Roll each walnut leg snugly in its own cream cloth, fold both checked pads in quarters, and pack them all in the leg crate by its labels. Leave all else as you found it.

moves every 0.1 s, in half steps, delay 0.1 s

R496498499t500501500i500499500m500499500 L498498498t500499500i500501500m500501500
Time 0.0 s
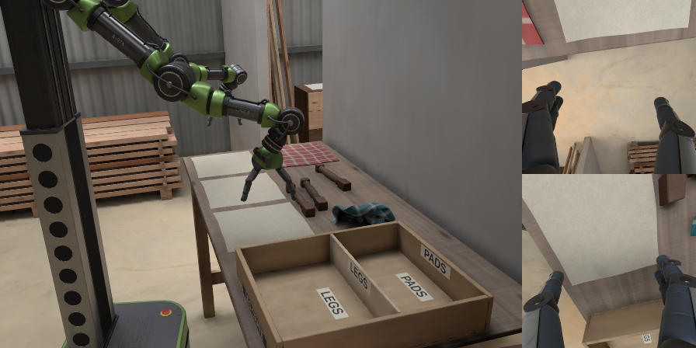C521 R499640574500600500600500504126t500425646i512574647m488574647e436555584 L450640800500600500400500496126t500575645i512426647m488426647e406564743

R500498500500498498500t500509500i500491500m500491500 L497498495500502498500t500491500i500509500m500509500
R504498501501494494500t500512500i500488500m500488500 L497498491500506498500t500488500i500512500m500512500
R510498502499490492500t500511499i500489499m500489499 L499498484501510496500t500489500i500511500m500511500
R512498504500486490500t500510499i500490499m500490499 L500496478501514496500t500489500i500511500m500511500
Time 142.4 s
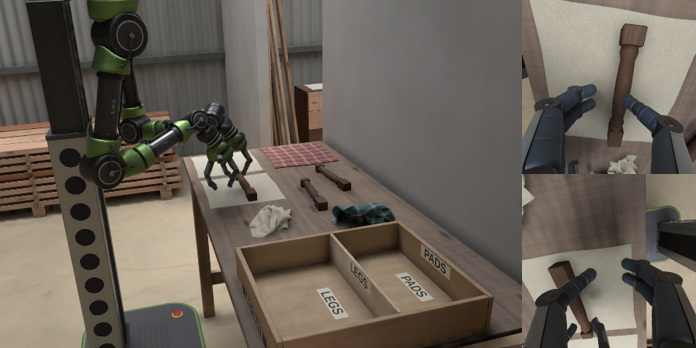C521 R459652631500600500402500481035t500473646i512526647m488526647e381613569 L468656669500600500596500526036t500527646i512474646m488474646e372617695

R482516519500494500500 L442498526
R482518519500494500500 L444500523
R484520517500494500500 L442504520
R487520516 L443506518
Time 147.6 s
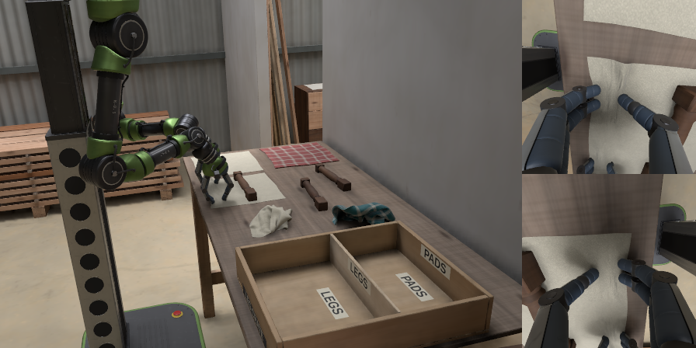C521 R454667637501600501403501474025t500477646i512520647m488520647e382612565 L443668679501600500596500526022t500521645i512481646m488482646e345612705

Rt500506500i500495500m500495500 Lt500495500i500504500m500504500
R498504499t500505500i500495500m500495500 Lt500495500i500504500m500504500
Rt500506500i500495500m500495500 Lt500495500i500504500m500504500
Rt500505500i500495500m500495500 Lt500495500i500504500m500504500
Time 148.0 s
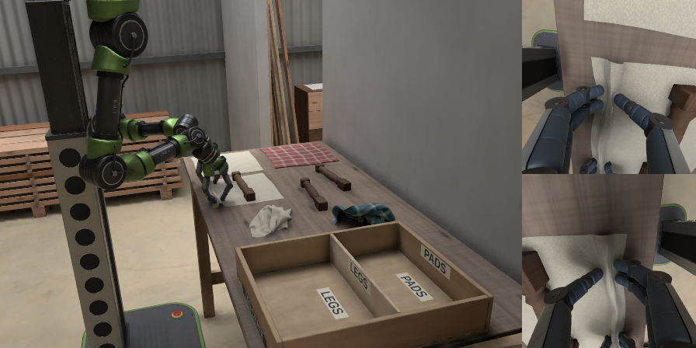C521 R454667638501600501403501474014t500484646i512514647m488514647e382612565 L443668679501600500596499526012t500515645i512485646m488486646e345612705

Rt500505500i500495500m500495500 Lt500495500i500504500m500504500
Rt500505500i500495500m500495500 L497506501t500495500i500504500m500504500
Rt500505500i500495500m500495500 Lt500495500i500504500m500504500
Rt500505500i500495500m500495500 L497504501t500496500i500504500m500504500
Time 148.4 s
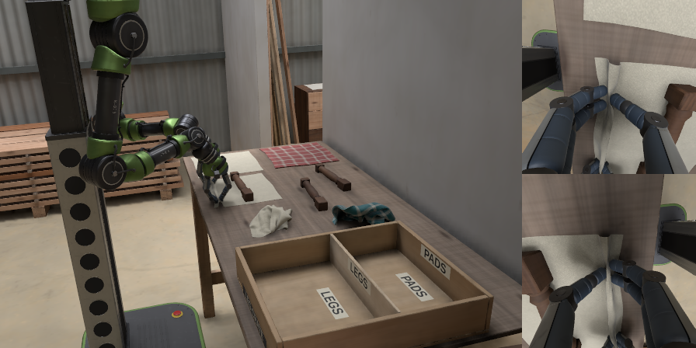C521 R454667638501600501403501474002t500490646i512508647m488509647e382612565 L443668679501600500596499526002t500509645i512490646m488491646e345612705

Rt500505500i500495500m500495500 Lt500496500i500504500m500504500
Rt500505500i500495500m500495500 Lt500496500i500504500m500504500
Rt500501500i500495500m500494500 Lt500496500i500504500m500505500
R498504499t500505498i500496498m500496498 Lt500501500i500505500m500505500
Rt500509496i500493497m500493497 Li500506500m500506500
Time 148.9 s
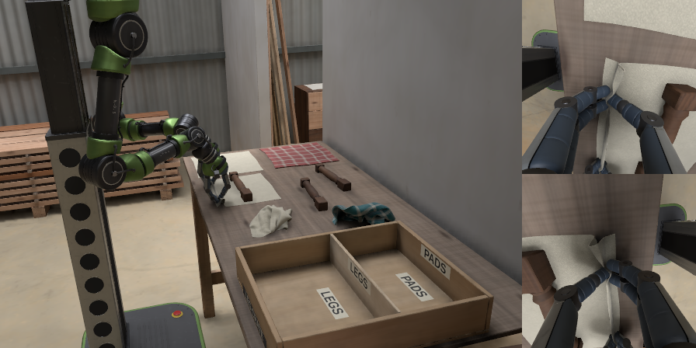C521 R454667638501600501403501474000t500492647i512505648m488505648e382612565 L443667679501600500596499526000t500506646i512493647m488494647e345612705

Rt500510496i500493497 Lt500500499i500506499m500501499
Rt500510496m500493497 Lt500494498i500503498m500503498
L500504500t500490496i500504497m500505497
Ri500492497 Lt500490496m500506497
L498504499
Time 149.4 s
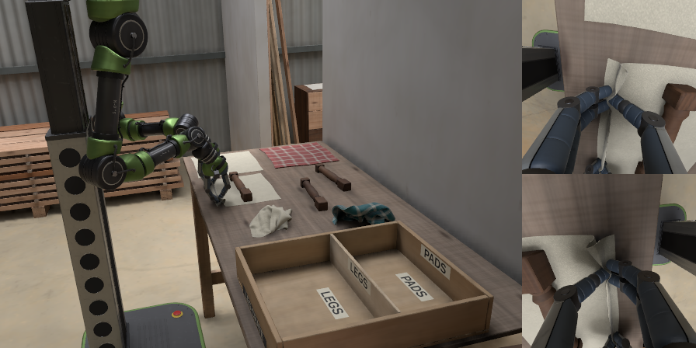C521 R454667638501600501403501474000t500493646i512505648m488505647e382612565 L443667679501600500596500526000t500507646i512495647m488495647e345612705

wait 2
L498506499
hold
R497504501
L499504497
hold
R499504502
hold
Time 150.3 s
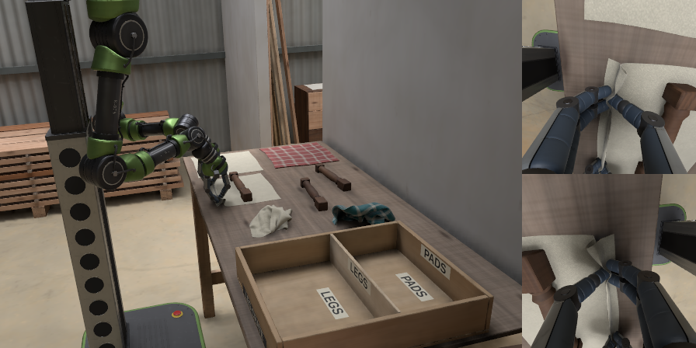C521 R453667638501600501403501474000t500493646i512505648m488505647e383612565 L443667679501600500596499526000t500507646i512495647m488495647e345612705

L499506497
hold
R497504501 L499504497
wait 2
R499504502
L499504497
hold
R497504501
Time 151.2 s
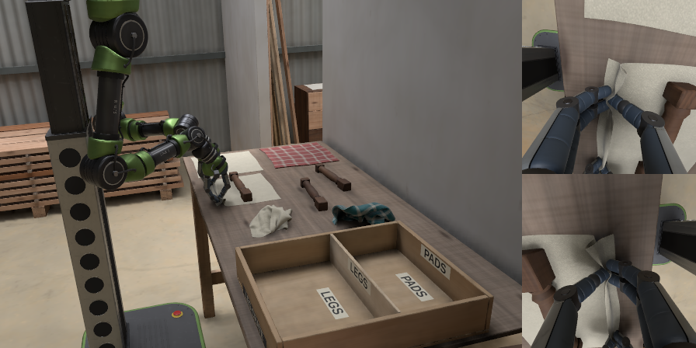C521 R453667638501600501403501474000t500493646i512505648m488505647e383612565 L443667678500600500596500526000t500507645i512495647m488495647e346612705

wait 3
R500498500499500502500 L500500500499500502500
R500494500499498504500 L500494500500500504500
R499486502498498506500 L500486500500500506500
R501476503498500506500 L502478501500500506500
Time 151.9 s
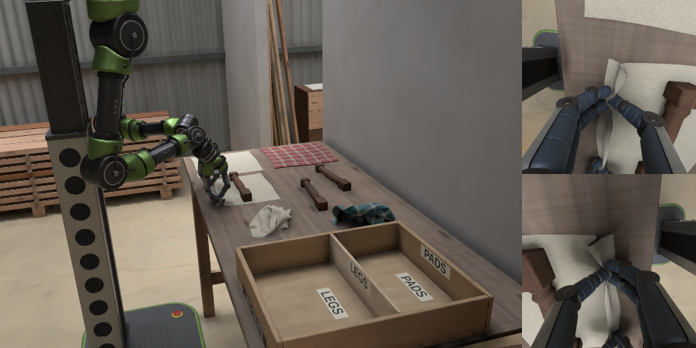C521 R453667638500600500403500474000t500493646i512505648m488505647e383613566 L443667678500600500597500526000t500507646i512495647m488495647e346613705

R506470502499500508500 L504472501497500507500
R509468504498500510500 L508468501497500507500
R517468505498500510500 L517466505496500509500
R525468508496500509500 L526468506497500512500
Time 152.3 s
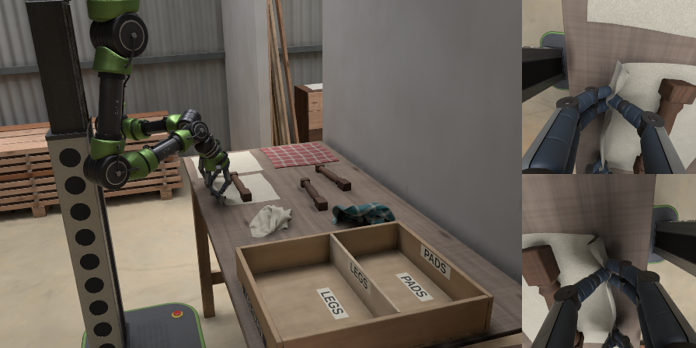C521 R454663639495600499404495474000t500493646i512505648m488505647e384613569 L444663678495600499596505526000t500507645i512495647m488495647e349613703

R537470510496500509500 L535470510497500512500
R540474512496500511500 L539472509497500512500
R542476513497500512500 L541476510497500512500
R542478513497500512500 L543478511497500512500
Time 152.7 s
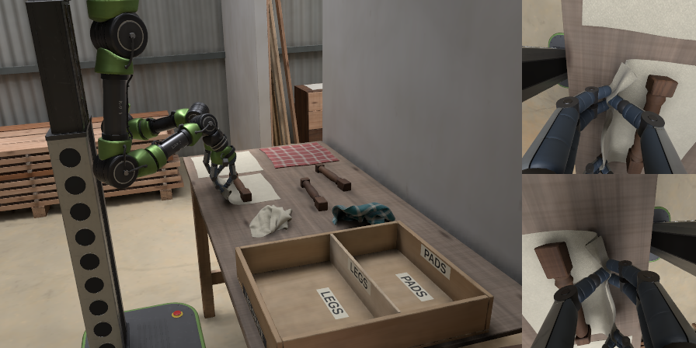C521 R459658640490599497404489474000t500493646i512505648m488505647e389615576 L449658680489599497596511526000t500507645i512495647m488495647e356615699

R542480513497500512500 L543480511497500512500
R543482511496500511500 L543480511497500512500
R543486511496500511500 L542486513497500512500
R542490513496500511500 L542490513496500509500
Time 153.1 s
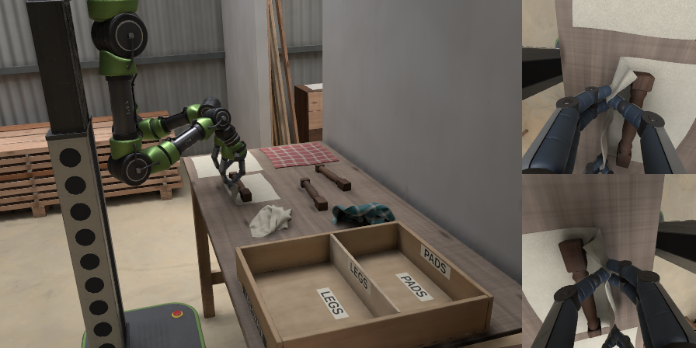C521 R467655642482598496405482474000t500493646i512505648m488505647e397617585 L456655682482598496595519526000t500507645i512495647m488495647e367617696

R544496513498500510500 L542496513496500509500
R544500513498500510500 L543500511498500510500
R545502511498500510500 L545504511498500510500
R543504511496500509500 L543506511498500510500
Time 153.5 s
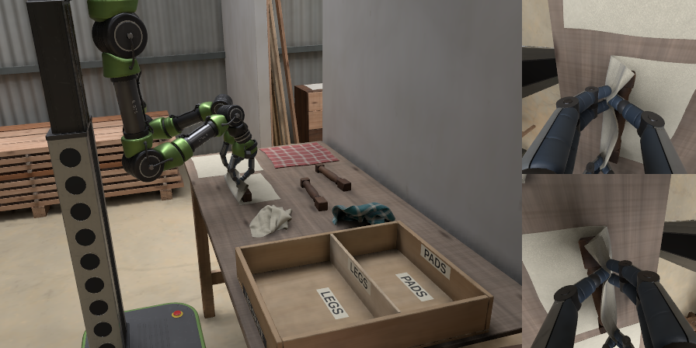C521 R474654645476597494407475475000t500493646i512505648m488505647e405617592 L464654684476597494593525525000t500507645i512495647m488495647e378617694

R541508510496500509500 L540510512497500507500
R537512510497500507500 L537512510497500507500
R531514508500500506500 L531514508498500506500
R525514508500500506500 L525514508498500506500
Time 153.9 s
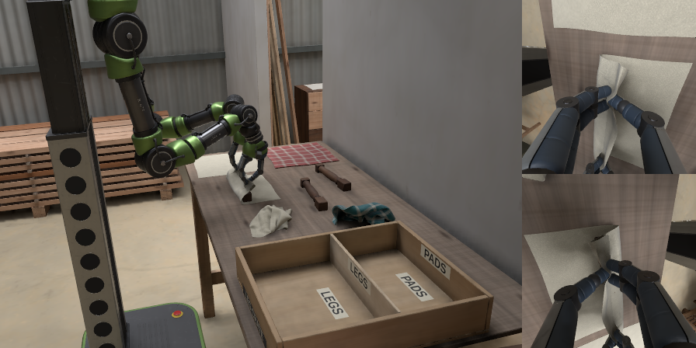C521 R481655646470595492408469475000t500493646i512505648m488505647e413616597 L471656686470595492592531525000t500507645i512495647m488495647e387616693

R519512506 L517512505
R512510503 L512508503499500502500
R506506500 L506506500
R502502501500500500500 L502502501
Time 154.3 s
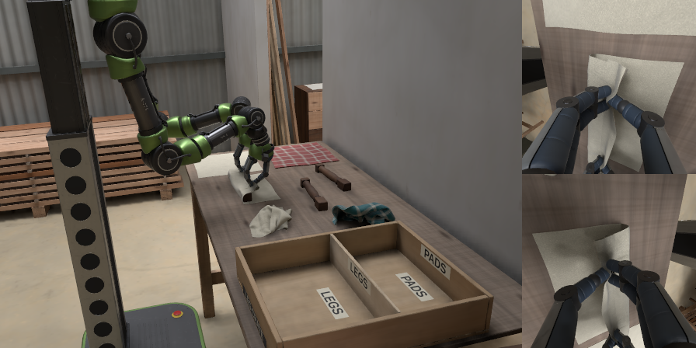C521 R485658647467594492409466475000t500493646i512505648m488505647e417615599 L475658687468594491591534525000t500507645i512495647m488495647e392615693

hold
hold
hold
Rt500508497i500494497m500495498 L498498499499500502500t500493497i500504498m500505498
Rt500500498i500501498m500502498 Lt500501499i500498499m500498499
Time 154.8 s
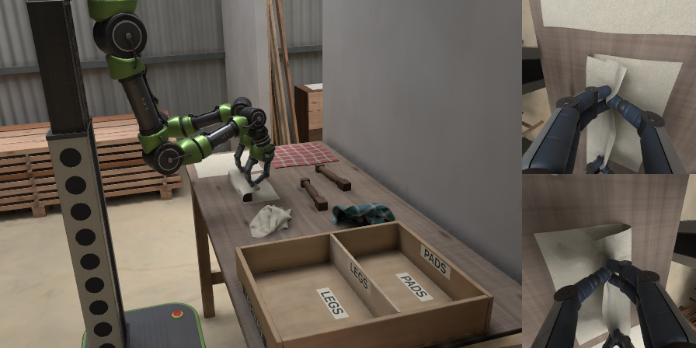C521 R485658648467594492409466475000t500493646i512505648m488505647e417615600 L475658687468594491591534525000t500507645i512495647m488495647e392615693

Rt500492499i500509499m500510499 Lt500509500i500491500m500491500
Rt500489499i500512499m500512499 Lt500511500i500489500m500489500
Rt500490500 Lt500510501m500490501
Lt500505500
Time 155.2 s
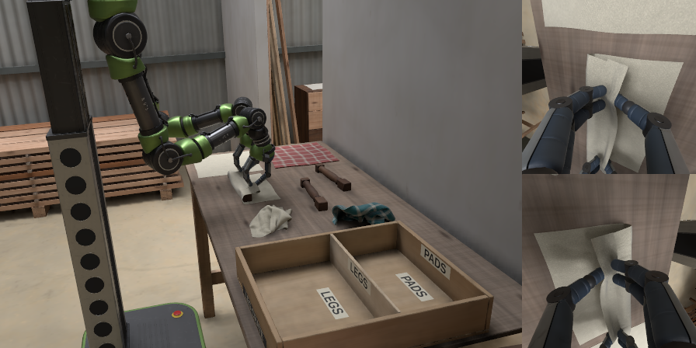C521 R486658648467594492409466475011t500485645i512513646m488514646e417615600 L475658687467594491591535525012t500515645i512487646m488487646e393615693

Lm500498500
hold
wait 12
R498498499501500498500t500491500i500509500m500510500 L498498499501500496500t500508500i500491500m500491500
R498496499500500494500t500482500i500518500m500518500 L498498499502500494500t500517500i500483500m500483500
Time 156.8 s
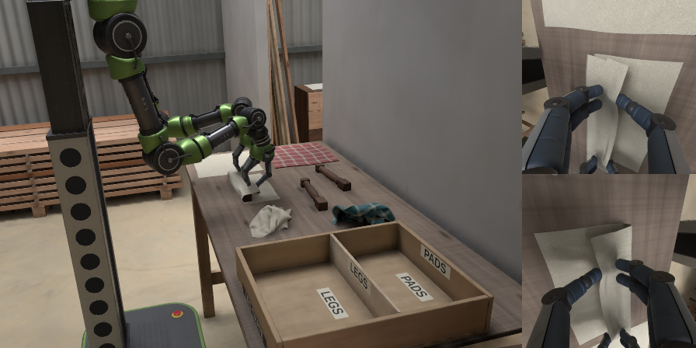C521 R485658648467594492409466475019t500481645i512518646m488517646e417615600 L475658687467594491591534525018t500519645i512483646m488483647e392615693

R496496499502500490500t500483500i500517500m500517500 L496496499504500489500t500517500i500482500m500482500
R496494499503500486500 L496494499504500484500i500488500
R496492499506500481500t500496500m500505500 L494492498506500479500
R494492498505500476500 L494490500507500477500
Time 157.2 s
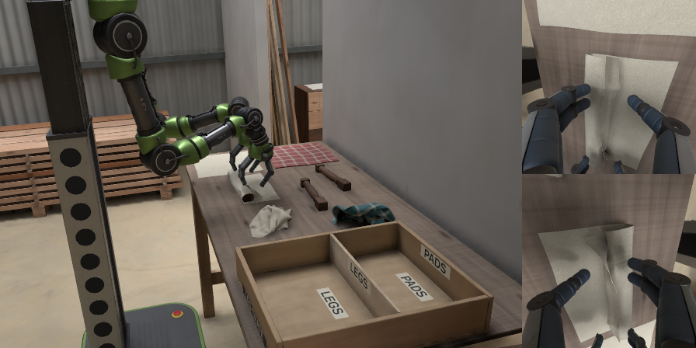C521 R485657648473596493407472475054t500464645i512535647m488535646e415615598 L475658687473596493593528525054t500536645i512465647m488465647e390615693

R496490499507500473500 L496490500507500473500
R494492500507500471500 L496492500507500473500
R491494501509500471500 L493494497506500470500
R487496501511500472500 L490496494506500470500
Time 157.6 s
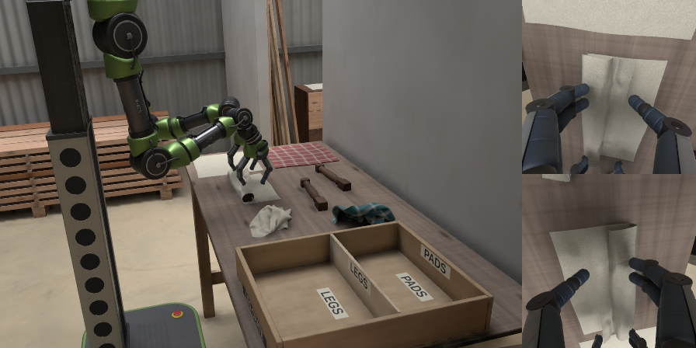C521 R485656648488599497404488474056t500463645i512536646m488536646e409616594 L475656687488599497596512526055t500537645i512464647m488464647e382616694

R479496504513500473500 L482496491504498469500
R472496506515502474500 L477496489503498471500
R465498507515502474500 L472498484501498470500
R461498510515500474500 L468498483501500470500
